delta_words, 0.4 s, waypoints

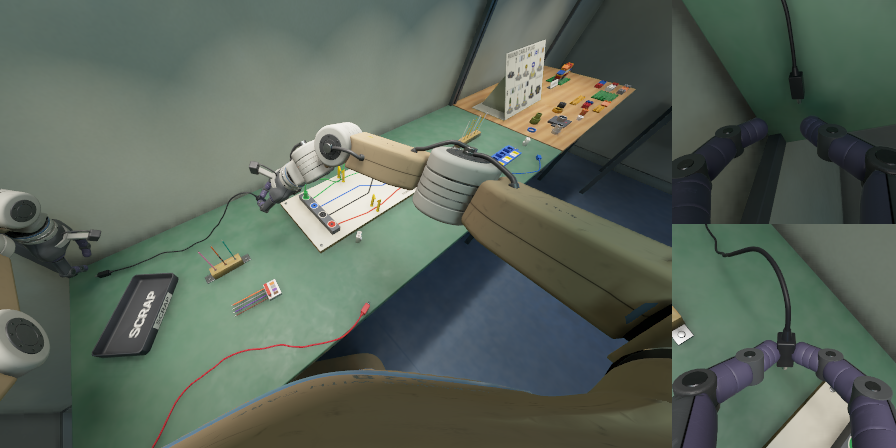R -200 436 435, -66 70 27, 12 -25 96, 6, tips 0 -10 146, 0 12 146. L -645 509 286, -29 95 10, 27 18 -95, 23, tips 0 20 146, 0 -19 147. Base. Camera 1369, 0 78 62, 100 0 0

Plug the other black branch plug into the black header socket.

R away 1 close 6t500521489i500463476 L left 7 down 29 near 3 tipnear 11 ccw 1 tipleft 3t500500500i500499500 B500500500
